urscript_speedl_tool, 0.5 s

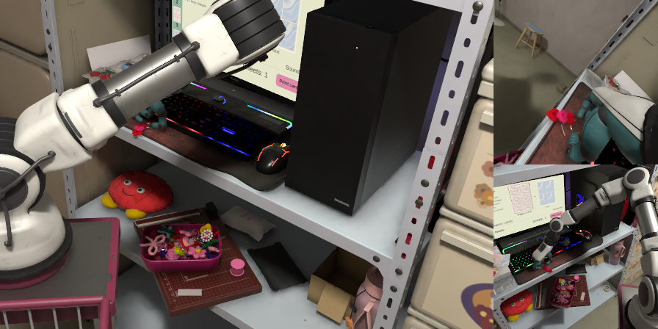R -195 677 1204, 2 100 3, -84 0 54, 18, tips 17 23 107, 17 69 108, 6 43 74, -10 40 66. Camera 1518, 4 54 84, 100 -7 0

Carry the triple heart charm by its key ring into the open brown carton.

speedl(in_tool([0.000, 0.000, 0.000, 0.00, 0.00, 0.00]), a=5)
rq_move(235)
set_thumb([0.001, 0.013, 0.000])
set_index([0.002, -0.021, -0.001])
set_middle([0.000, 0.000, 0.000])
set_ring([0.000, 0.000, 0.000])
